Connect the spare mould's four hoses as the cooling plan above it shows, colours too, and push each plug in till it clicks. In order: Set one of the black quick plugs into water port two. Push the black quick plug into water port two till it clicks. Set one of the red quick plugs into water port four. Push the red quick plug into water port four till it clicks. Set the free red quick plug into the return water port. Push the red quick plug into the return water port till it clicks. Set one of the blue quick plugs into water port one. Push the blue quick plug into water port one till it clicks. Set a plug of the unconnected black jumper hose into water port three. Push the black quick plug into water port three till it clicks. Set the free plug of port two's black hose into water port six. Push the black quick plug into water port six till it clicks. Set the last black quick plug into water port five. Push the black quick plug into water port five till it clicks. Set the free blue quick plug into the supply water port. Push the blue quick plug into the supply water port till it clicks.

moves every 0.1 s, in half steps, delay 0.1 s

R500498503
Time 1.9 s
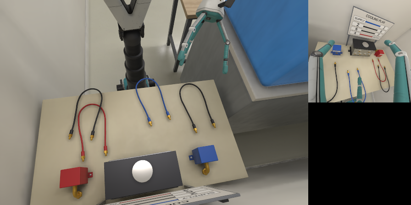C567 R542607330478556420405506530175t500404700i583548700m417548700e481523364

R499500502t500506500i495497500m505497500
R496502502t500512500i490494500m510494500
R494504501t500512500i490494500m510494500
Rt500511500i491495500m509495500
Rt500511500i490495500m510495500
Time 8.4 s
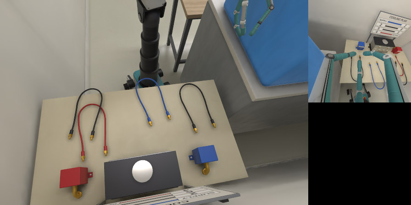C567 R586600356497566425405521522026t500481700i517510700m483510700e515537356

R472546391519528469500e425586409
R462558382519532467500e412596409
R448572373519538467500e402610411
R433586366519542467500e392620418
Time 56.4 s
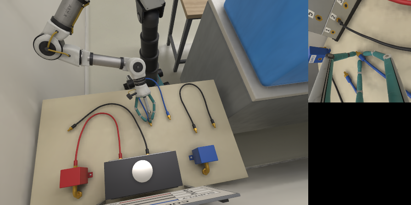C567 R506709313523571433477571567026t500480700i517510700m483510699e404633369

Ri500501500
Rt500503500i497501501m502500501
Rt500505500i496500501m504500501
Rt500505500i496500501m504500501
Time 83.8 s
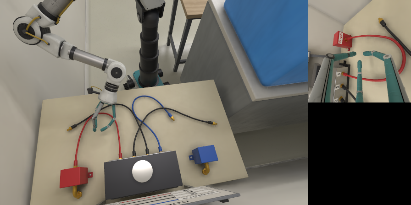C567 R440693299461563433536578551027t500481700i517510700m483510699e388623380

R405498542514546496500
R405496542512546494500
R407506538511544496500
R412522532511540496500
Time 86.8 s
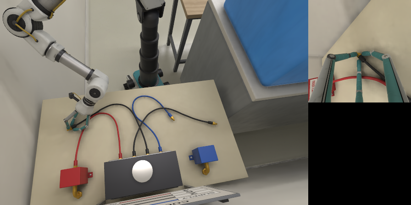C567 R405710303442570459558571540017t500485700i514506699m486506699e384617382

Rt500501499i495499500m504500500
Rt500504499i496500499m503501500
Rt500507498i493498497m506498498
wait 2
R500478503
R500452503
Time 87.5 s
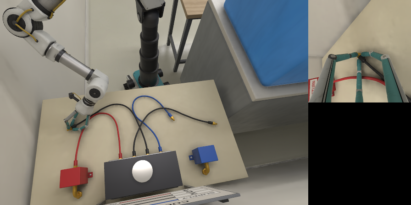C567 R405710303442570459558571540014t500487700i512505699m487506699e384617382

R500420503
R502396504
R509384502500498500500
R518384499500492500500
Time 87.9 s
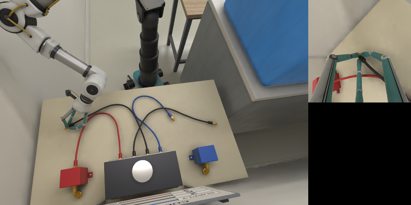C567 R405698303442570459558571540012t500491699i511505699m486506700e381605380

R545406492498480499500
R570434487497468500500m505499499
R591464483497460500500t500501500i498499500
R602480479496454502500t500499501i502501502m499501502
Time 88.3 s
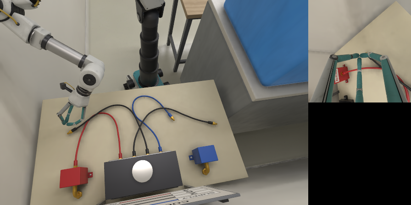C567 R413685301447570453553571546002t500493698i506503697m493504698e380599379

R603490477496452502500t500502501i500500502m501499502
R606496477496452502500t500503501i498499501m502499501
R603498477496452502500t500504500i496498500m504497500
R588498481496460502500t500504500i496497500m505497500
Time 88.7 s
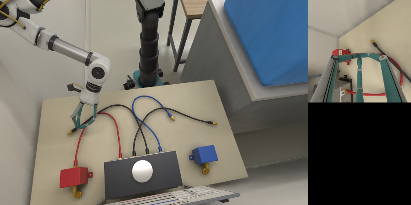C567 R430683296461569439539572557001t500494700i506504700m493504700e382607379

Rt500505498i495497498m506496498
R527496496497486500500t500506498i494496497m507496497
Rt500506498i494496497
hold
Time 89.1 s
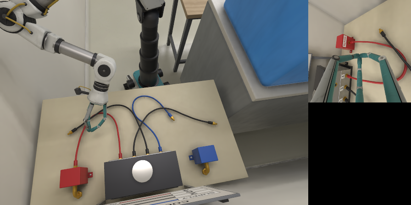C567 R439683294469568433530573561000t500495700i505503700m495503700e383609379

Ri494496498
R500498503
R492504507500506500500t500504498i495497498m505497498
R477512512500516500500t500502499i497498499m503498499
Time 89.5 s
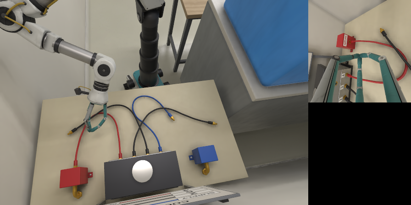C567 R439683294470568433530574561000t500495700i505503700m495503700e383609379

R461526520503526500500t500494499i504502499m496502499
R446536526503536500500t500499500i500500499m500500499
R436542528504542498500t500494500i504502500m496502500
R429546530504544498500t500497500m498501500
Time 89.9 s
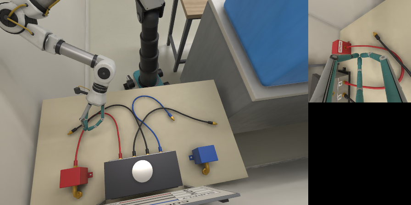C567 R432688297461569439538573557003t500492699i507504699m493504699e383611379

R427548531504546498500t500492500i507504500m493504500
R428550529503544500500t500499500i502501500m498501500
R441550522503536500500t500495500i505503500m495503500
R456548513502524501500t500494500i505503500m495503500
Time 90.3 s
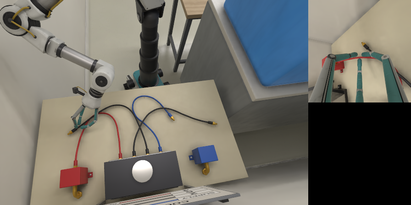C567 R418697302447570453553571546015t500486699i512507699m488507699e384615381

R474534507500514500500m495503500
R487518503500506500500
hold
hold
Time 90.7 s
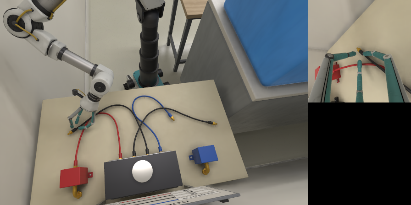C567 R415702303444571456556571543027t500480700i517510699m483510700e385617381

hold
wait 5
R485506493501502498500
R471518485503502497500
R461528479503502497500
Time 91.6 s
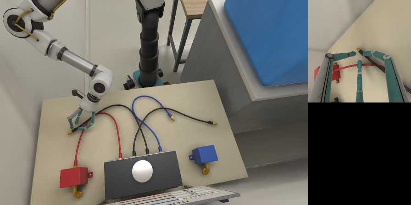C567 R413703302444571457556570544027t500480700i517510699m483510700e384617381

R462534480503502497500
R470536483
R480534489
R490524497
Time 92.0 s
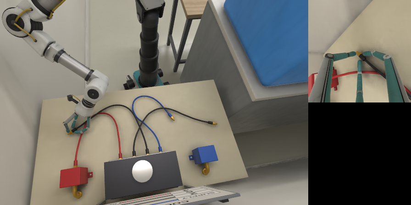C567 R408709298445572459558569544027t500480700i517510699m483510700e384617381

hold
hold
Rt500503500i499501501m502501501
Rt500505500i497500501m504500501
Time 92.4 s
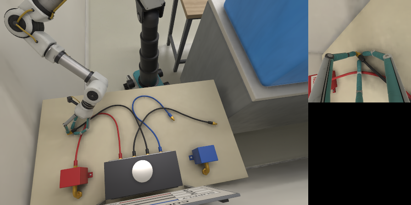C567 R407710298445572458558569544024t500481699i516508699m484507699e385618382

Rt500505500i497500501m504500501
Rt500505500i496499500m505499500
Rt500501500i496499500m505499500
Rt500501500i499501500m502501500
Rt500505498i495498498m506498498
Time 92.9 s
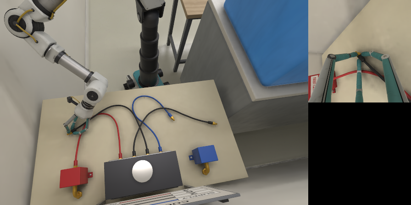C567 R407710298445572458558569544016t500484700i513506699m487505700e385618382

hold
hold
Ri495499499
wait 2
R502478504
R502452504
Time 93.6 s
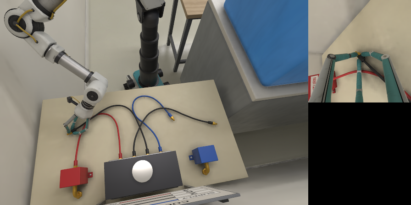C567 R407710298445572458558569544015t500486699i512506699m487505699e385618382

R500420503
R502398501
R506388502500498500500
R517386501500494500500
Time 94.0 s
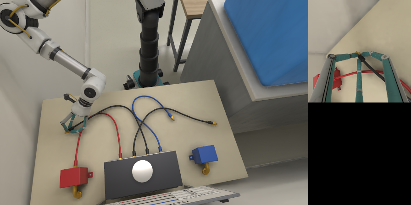C567 R407699298445572458558569544014t500488698i512506699m487505699e381607380

R541406497497482500500
R567430493496470502500
R587460491495462503500
R600480488495456503500
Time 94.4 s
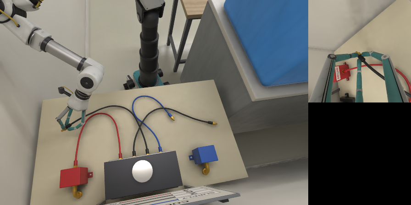C567 R414685297450572452553570549014t500488698i512506699m487505699e380601379

R604492486493454502500
R602496485493452502500
R602498485492452504500
R602496485492452504500
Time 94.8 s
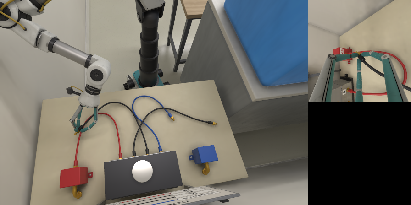C567 R431683293463569438538572558014t500488698i513506699m488506699e382608379

R603496483492452501500
R603498483493452502500
R601498483493452502500
R601498483493452502500
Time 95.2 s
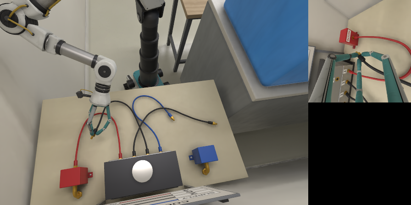C567 R448683289479566428521575563014t500488698i513506699m488506699e384613378

R601496483493452502500
R602498482492452501500
R600496478492454501500
R595498471493456502500
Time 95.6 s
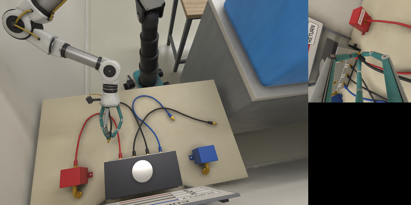C567 R465683286498563422503578563014t500488698i513506699m488506699e387618377

R575496461494466501500
R553496450497478500500
R531496448497488500500
R519496451
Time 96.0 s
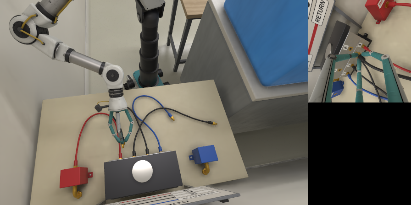C567 R478683279511561422491579561014t500488698i513506699m488506699e391621374

R511496468i494498498
hold
hold
hold
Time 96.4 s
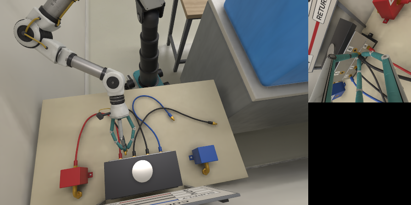C567 R479683273512561422490579560014t500488698i513506699m488506699e393623373

hold
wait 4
R502502494t500504499i492497497m508496497
R504506485t500505499i491497497
R506506479m509495497
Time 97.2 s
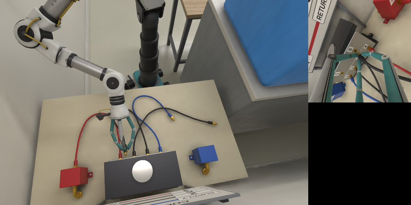C567 R480683272513561422490579560013t500489698i512506699m488506699e393623373

R505502478
R505498481503502500500t500503499i491496497
R504494483
R503494480m509496497
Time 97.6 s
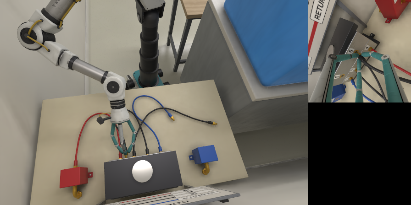C567 R480684269512562422491579561012t500491698i512507699m488506699e395624371

R503496477
R503498477
Rt500501500
Ri491494497
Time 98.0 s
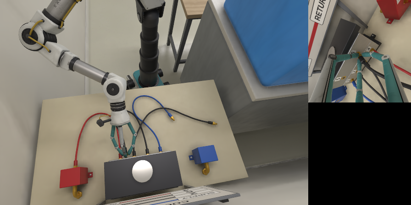C567 R481684266512562422491579561013t500489698i512508699m488506699e397625370

hold
hold
hold
hold
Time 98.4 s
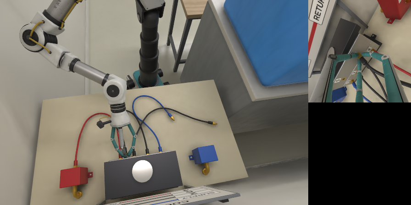C567 R481684266512562422491579561012t500490698i512507699m488506699e397625370

R498496519
R495496535
R493502551
R493510556
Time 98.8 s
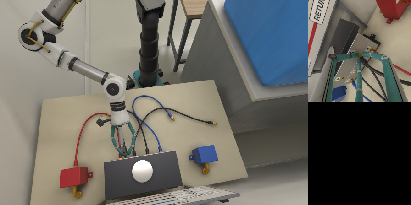C567 R480684269512562422491579561012t500489699i512507699m488505699e395624372

R494526552
R496540543
R498552532
R498558524
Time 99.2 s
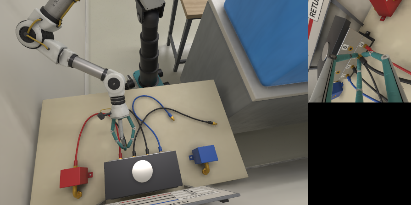C567 R479689276512562422491579561012t500489699i512506699m488505699e393625375

R499560520
R499564520
R499564520
R498564519
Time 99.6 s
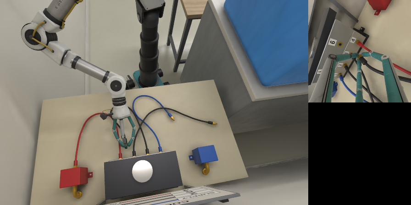C567 R479700279512562422491579561012t500489699i512506699m488505699e394630377

R499558517
R499550514t500504498i492496497
R500534510t500501499i495498498m505498498
Rt500496500i501502499m499502499
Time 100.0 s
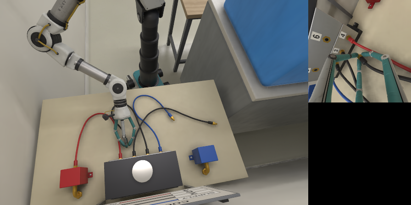C567 R478709281512562422491579561012t500488698i512506699m489505699e396634380

Rt500492501i505504500m495505500
Rt500492502i505505501m494505501
Rt500495501i505505501m495503501
Rt500499500i504505501m498501500
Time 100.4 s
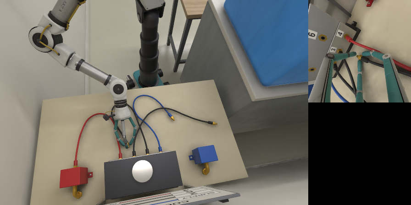C567 R478709281512562422491579561026t500480700i516508699m483510699e396634380

hold
Ri502504501
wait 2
R499496504503494503500
R496494505506488502500i501503500m501500500
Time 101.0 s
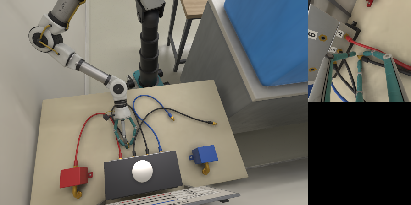C567 R478709281512562422491579561028t500480699i518510700m482510699e396634380

R494492508510478503500
R492490509513470503500
R490490510515468504500
R491492511515470504500
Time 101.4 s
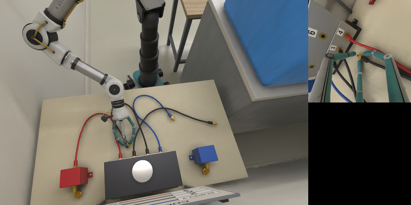C567 R478709282520566428482575564028t500480699i518511699m483510699e391625378

R494498508510478503500
R498506506507486501500i501500500
R499510504
hold
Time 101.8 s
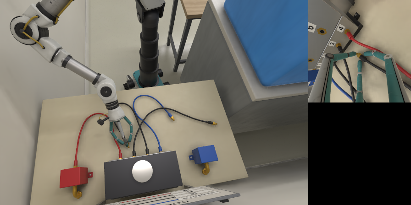C567 R477709284527571434473571565027t500480699i518510699m483510699e389620376

Ri500502501
Rt500502500i499501501m501500501
Rt500505500i497500501m503499501
Ri496500500m504499500
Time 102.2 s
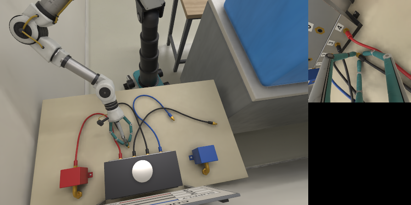C567 R477710284527571435473570565022t500482699i516508699m484507699e389620376

Rt500505500i496499500m505499500
Rt500505500i496499500m505499500
Rt500501500i499501500m501501500
Rt500505498i494498498m506498498
hold
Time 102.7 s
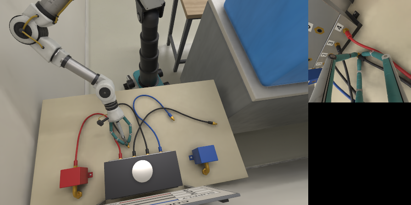C567 R477710284527571435473570566015t500487699i513506699m488506699e389620376

Ri494498499
Rt500504499
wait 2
R503476503
R504450501499504502500
R507418495496512499500
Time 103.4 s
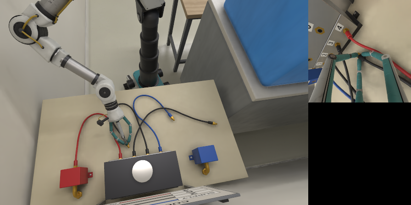C567 R477708284527571435473570566014t500489698i513507700m487506699e389619376

R509402489493522499500
R513400484491532498500
R515410481490540497500
R516418477490542497500
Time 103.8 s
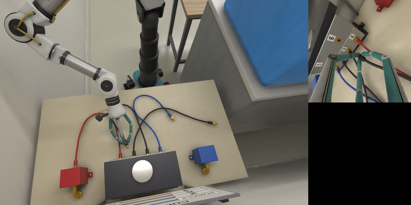C567 R478693281518568429483573566013t500489698i513506700m487506699e389618374

R516426474490542497500
R514444467493532497500
R512464466496520499500
R507482472497510500500
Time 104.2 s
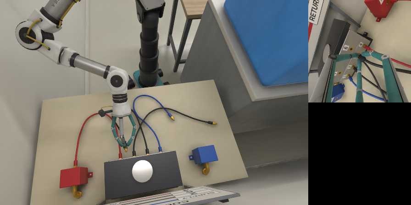C567 R479683275505565424497576565013t500489698i513506700m487506699e396624371

hold
hold
hold
hold
hold
